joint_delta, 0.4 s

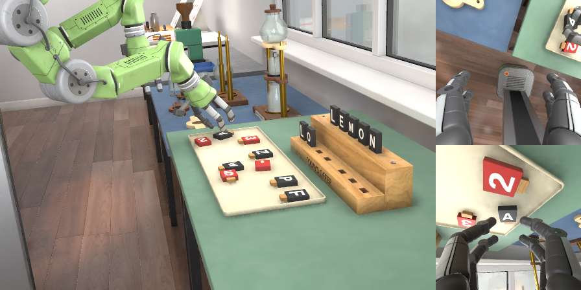R joints -27 -29 52 74 13 -74 -57, 507 -13 52, 55 15 -82, -27 96 0, 40, tips 19 -28 147, 18 28 147, -18 27 146, -18 -27 146. L joints -4 -56 78 92 127 143 -136, 346 170 147, 6 -5 -100, 10 -99 5, 126, tips 18 74 147, 18 -74 147, -18 -74 147, -18 74 147. Torso joints 758. Base. Camera -14 -1406 460, 33 89 -31, 93 -36 -8

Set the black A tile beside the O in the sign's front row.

R499511475483483541492501t500500500i500500500m500500500r500500500 B500500500
